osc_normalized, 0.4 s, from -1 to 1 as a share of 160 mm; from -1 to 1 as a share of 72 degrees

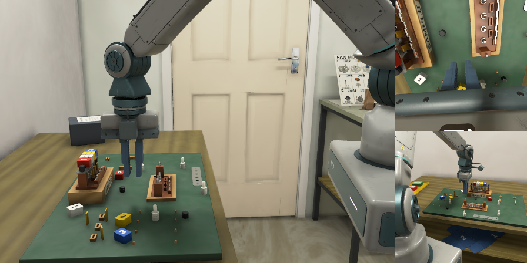R 592 68 84, 0 0 -100, -98 -19 0, 13. Base. Camera 347 778 354, 15 -96 -25, -99 -15 0

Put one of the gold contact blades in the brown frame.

[0.125, 0.473, -0.045, -0.001, 0.001, -0.010, 0.76, 0.000, 0.000, 0.000]
